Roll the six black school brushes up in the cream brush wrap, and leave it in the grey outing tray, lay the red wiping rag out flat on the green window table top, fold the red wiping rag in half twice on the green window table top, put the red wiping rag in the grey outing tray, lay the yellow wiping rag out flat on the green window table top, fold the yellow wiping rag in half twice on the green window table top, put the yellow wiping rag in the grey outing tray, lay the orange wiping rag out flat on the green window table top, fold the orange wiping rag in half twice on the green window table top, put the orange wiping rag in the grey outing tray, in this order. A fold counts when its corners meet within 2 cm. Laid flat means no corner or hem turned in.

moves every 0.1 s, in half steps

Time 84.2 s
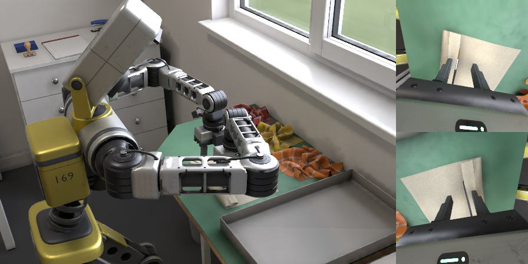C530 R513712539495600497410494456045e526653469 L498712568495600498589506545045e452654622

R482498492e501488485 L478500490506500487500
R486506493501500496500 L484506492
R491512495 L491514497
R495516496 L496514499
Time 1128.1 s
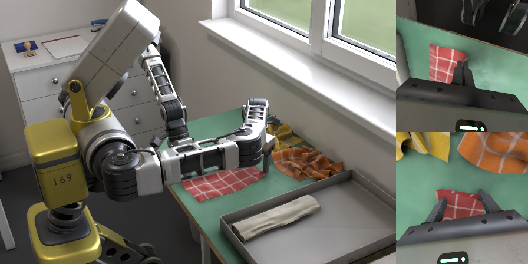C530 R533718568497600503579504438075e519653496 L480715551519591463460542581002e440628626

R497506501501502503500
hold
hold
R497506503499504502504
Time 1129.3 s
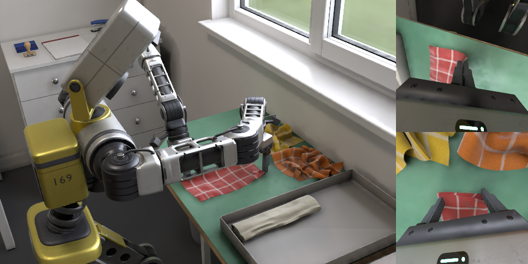C530 R532718570499600501571502430087e518653499 L480715551519591463460542581002e440628626

R499508502498502499503
hold
R500506500500500500500
hold
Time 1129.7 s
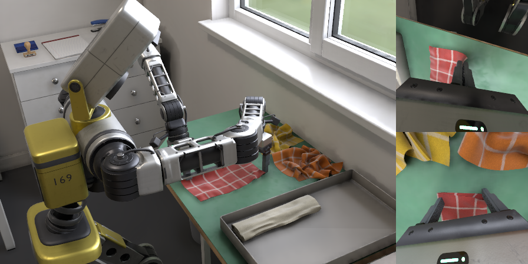C530 R532718570499600501571501430090e518653500 L480715551519591463460542581002e440628626

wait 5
R501498498
R501490498
R500480500500500500497
R498474499
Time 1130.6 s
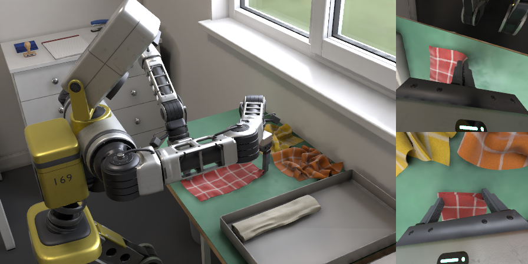C530 R532716570499600501571501430089e518651500 L480716551519591463460542581002e440628626

R498472495
R498474493
R499482496
hold
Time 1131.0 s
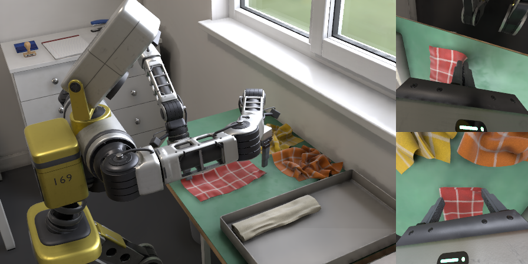C530 R531711569499600501571501430087e519649498 L480715551519591463460542581002e440628626

hold
R500500500500500500503
R500500500500502500500 L500500500498500499511
R499500496500512500497 L499500502
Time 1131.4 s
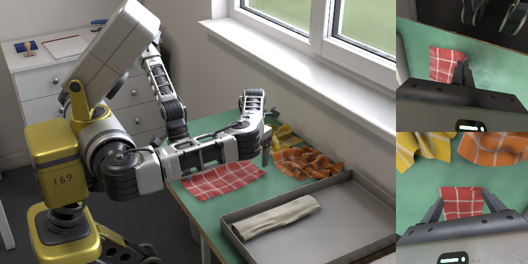C530 R531711569499600501571501429090e519649498 L480715551519591462460542581007e440628626

R498500493500520500495 L496500505500500500511
R499498491499524502500 L495500509
R499498491501526503500e504490489 L494498513
R498498489501526503500 L493500514
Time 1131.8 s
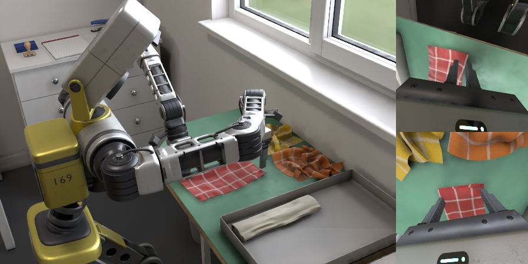C530 R531710567498600501558502419085e519648496 L479715553519591462460542581018e438629628

R498498487499526502496 L493500514e479512518
R496498486499526502500 L493498514
R496498486499526502500 L492494516500500500503
R497496484499524502500 L495482515
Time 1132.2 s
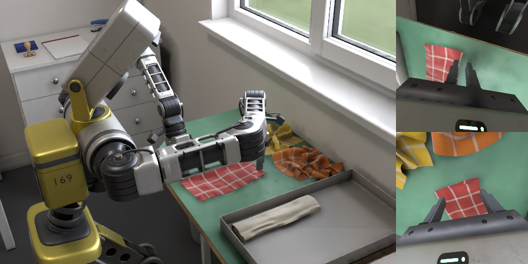C530 R531710564497600502541502409081e521646493 L477715556519591462460542581020e433630631

R495496484499524502496 L497474514500502500500
R495498484501526503500 L503480510504512499500
R495498484501526503500 L506490506508522496503
R495498484499526502500 L509496505508526496500
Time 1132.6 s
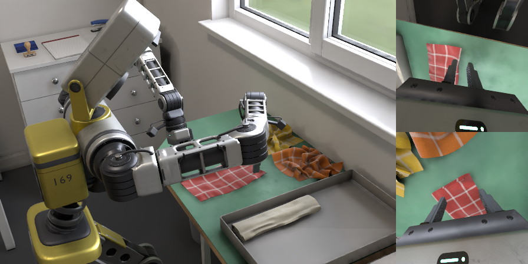C530 R530709561496600503523503403077e522646489 L478711559517591463467541585024e430629632

R493496483499526502496 L511496506508528496500
R492496480499524502500 L513496506508528494500
R492498480499524502500 L513494505508528494505
R491498482499526502500 L513494505508528496500
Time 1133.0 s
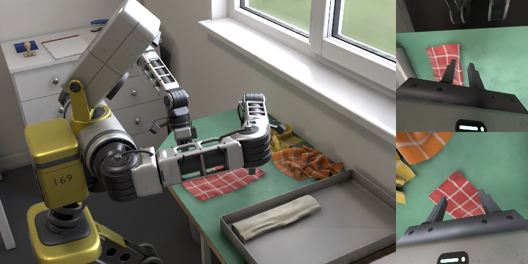C530 R528709557496600503505503400073e523645484 L480710560513593465487536592029e432629631

R492498480499526502496 L515496505508526496500
R490498480499524502500 L517496506508526494500e517494487
R489498482501524503500 L519494506510528495504
R489498483501526503500 L521494507510528495500
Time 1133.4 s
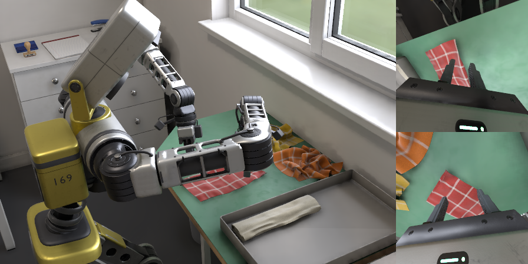C530 R526708553495600504486503401069e524644479 L484708561509595469507530595033e436628629

R489500483499526502496 L521496505508528496500
R487500483499526502500 L521498505508528496500
R487500483499526502500 L521498505508526494504
R486500485499524502500 L521498505508526494500
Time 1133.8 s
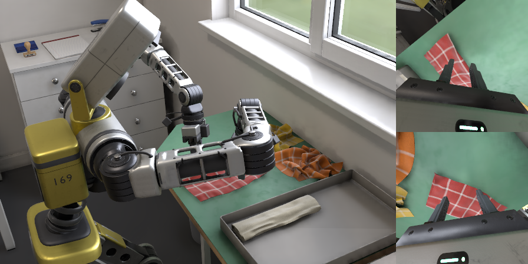C530 R523708549495600505467503406065e524643475 L488708562507596473527524593037e439629627

R486500487499524502495 L522500503508528494500
R486500487499526502500 L522500503508528496500
R487500487501526503500 L522500503508526496505
R487502489501526503500 L520500503508526494500e518496485
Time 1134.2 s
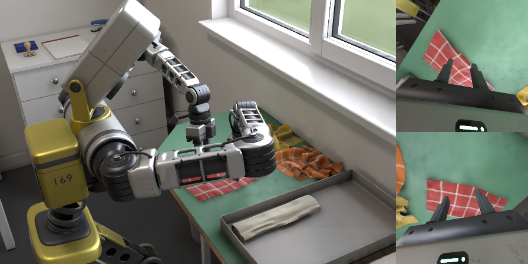C530 R520708546494600506450503414060e524643472 L493708563505597478546518587042e443630625

R486502491499524502496 L520502503508528494500
R486500491499524502500 L520500503508528494500
R487500494499526502500 L518502502508528494504
R487502494499526502500 L516502501510526495500
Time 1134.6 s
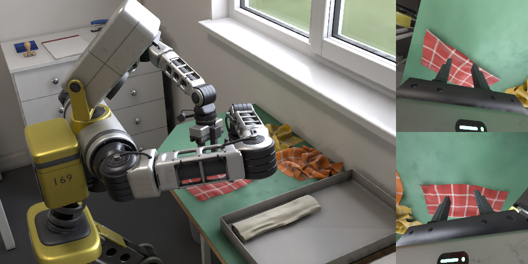C530 R518708545494600507434502425056e525642469 L497708564504598483564511576046e447630622

R487502494501524503496 L515502501510526497500
R489502494501524503500 L515502499508528496500
R491502495499526502500 L513502500508528494504
R491502497499526502500 L511502499508528494500e511494487
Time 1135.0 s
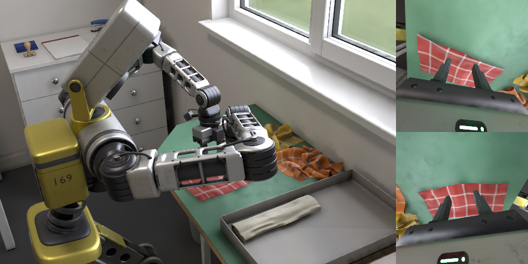C530 R515709543494599509421501438052e525642468 L500708564504599488578504562050e450631619

R492502497499524502500 L510500501508526496500
R494502498499514502500 L506500500505516498500
R498500499500504500497
R500500500500500500497
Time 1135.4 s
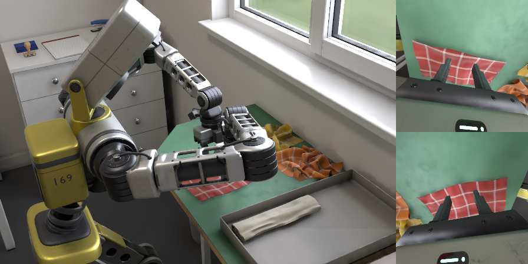C530 R514709543495599509415500447049e524642467 L502708564505599491586500552050e451630617

R500500500
hold
hold
R499504502 L500504500
R501510503500498500503 L501510498500498500500
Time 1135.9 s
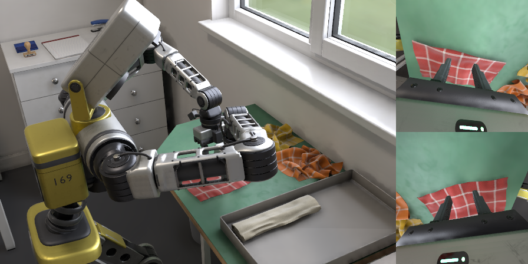C530 R514710543495599509415500447049e525642468 L502709564505599491585500552050e451630618

R501514504500496500500 L501514496
R501516504500494500500 L501516496500498500500
R501516504500494500500 L501518496500496500500
R501516503498494499500 L501516496500496500503
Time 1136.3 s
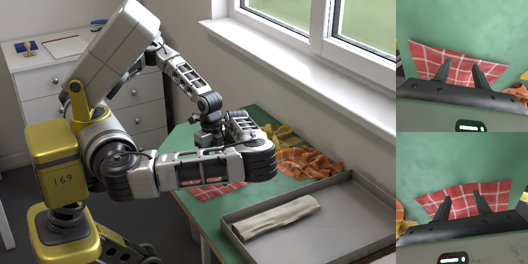C530 R514713544494599509417500444052e525644469 L502713563505599492584500554050e453632617

R501514503498494499500 L499514496
R501512503 L499514497502498501500
R501516503 L499516497
R500518500 L500518500
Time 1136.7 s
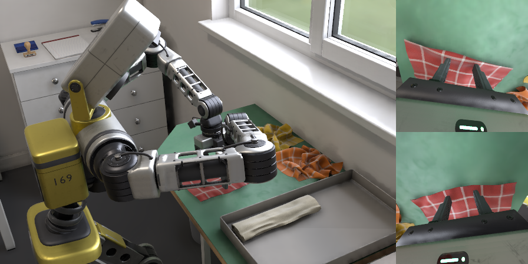C530 R514716545494600508418500442052e525645470 L502716562505600493583500555053e454633616

R500518500 L500516500
R500514500 L500512500498500499497
L500508500
R500506500500498500500
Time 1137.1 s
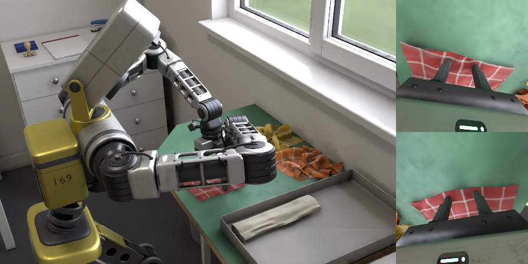C530 R514718545495600508419500442052e525646470 L502718562506600492583500555050e454635616

hold
R500506500500500500500
R500506500500500500492 L502502501500500500494
hold
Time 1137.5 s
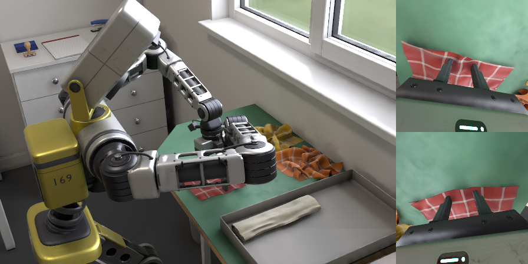C530 R514718545495600508419501441044e525646470 L502718562506600492583500555044e454635616

hold
hold
R501506498499500502493 L500502500500500500493
hold
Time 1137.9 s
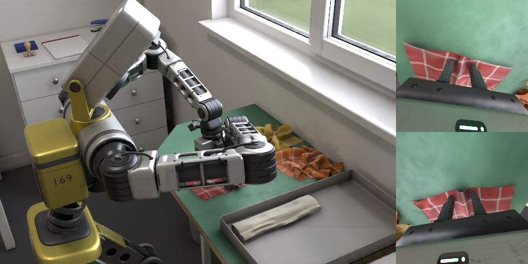C530 R514718545494600508419500441037e525646470 L502718562506600492583500555037e454635616

hold
R499506497500500500492 L499502502500500500493
hold
hold
L500502500
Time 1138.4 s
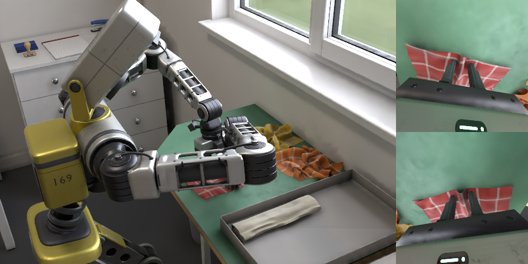C530 R514718545495599509419501441029e525647470 L502718562506599492583500555030e454635616

R498506499497500501493 L500502500501500503493
hold
L500502500500500500500
R501506498
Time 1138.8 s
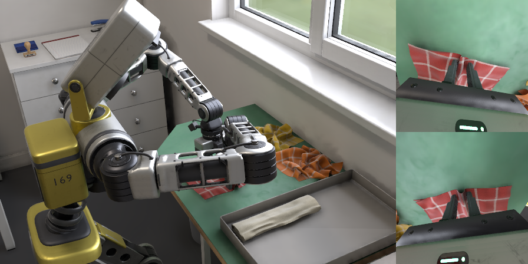C530 R514718545495600508419500441023e525646471 L502718562505600492583500555023e455635616

R501506498500500500494 L500502500500500500494
hold
hold
hold
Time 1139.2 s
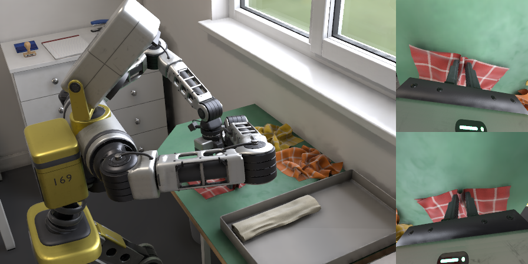C530 R515718545495600508419501441017e525646471 L502718562505600492583500555018e455635616

R499506497499502502495 L500502500500500500494
hold
hold
hold
R499506497499500502494 L500502500500500500494
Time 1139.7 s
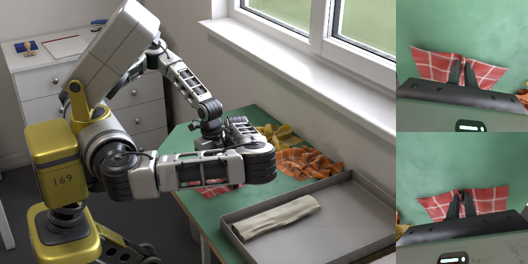C530 R514718545495600509419501442013e525647470 L502718562505600492583500555012e454635616

R499504497499500502494 L500500500500500500494
Re499492502 L502500501500500500495
L502502501500500500495
hold
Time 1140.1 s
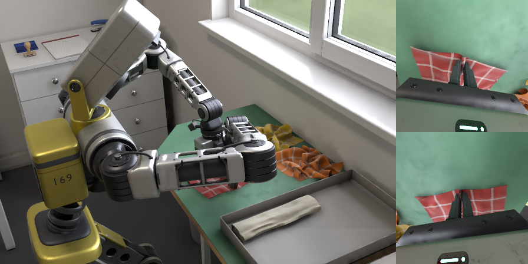C530 R514718545494599508419500442005e525645470 L502718562505600492583500555009e455635616

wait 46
L499500502
hold
hold
hold
hold
R500500500498502499500 L500498500500498500500
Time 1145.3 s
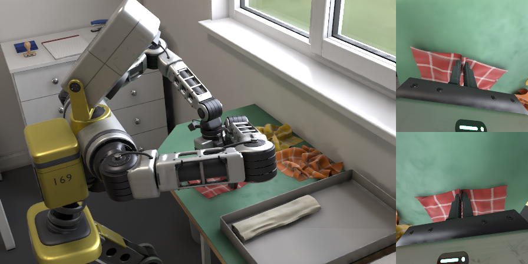C530 R514718545494599509419500442005e525645470 L502717562505600492583500555009e454635616

R500496500 L500492500
R500490500500502500500 L500488500500498500500
R501484498502502501495 L500484500
R501478498 L500480500e497484497
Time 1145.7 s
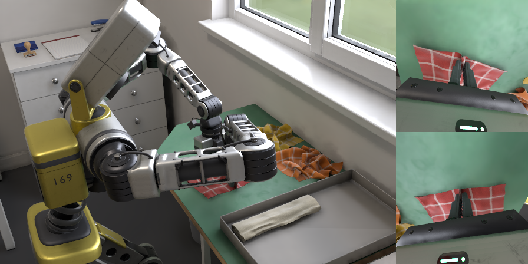C530 R514716545494599508418500443003e525644470 L502715562506600492583500556008e454633616

R500474500 L500474500
R500466500 L500468500
R500460500 L500460500
R498456499 L500456500498500499500
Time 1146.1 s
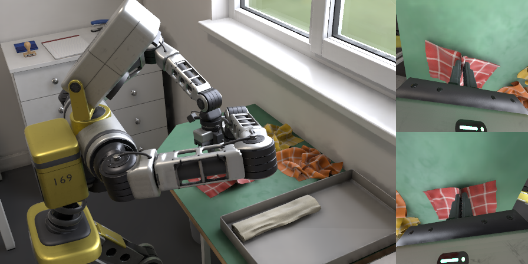C530 R514709545494599509418500443003e524641469 L502708562506600492583500556008e452630616

R498454499 L500452500
R498452499 L498452499
R498452499501502503500 L498452499500502500500e488474498
R498454499 L498456499
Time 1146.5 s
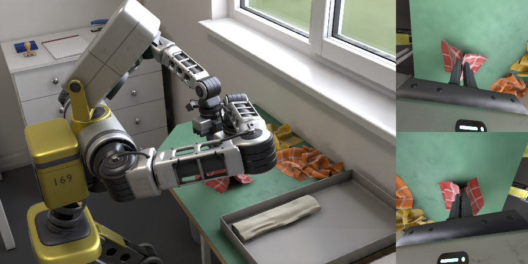C530 R514699544494599509417500444003e524637468 L501698562506599492583500556008e449625617

R499460497 L499460497
R499468497 L499468497498502499500
R496476499500502500500 L498474499
R492482497 L494482498497502501500
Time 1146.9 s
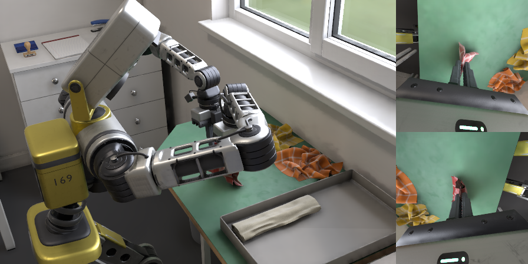C530 R513692544494599510417500444003e523634467 L501691562506599491584500555008e447622617

R489486496499502502500 L491488497
R482490492499504504500 L485490495499502504500
R474490489498504506500 L477490492496504505500
R468490487496504507500 L470490490496506505500
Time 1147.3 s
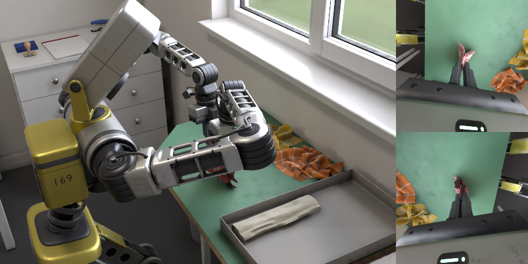C530 R510689542492599509416498446003e523632466 L498688561504599489584503553008e446622618

R465492486495504509500 L466492488496506507500
R461494485495506509500 L465494486495504509500e492494506
R459494484495506509500 L463494485495504509500e492494504
R459494484495506509500 L462494487495506509500e492498506
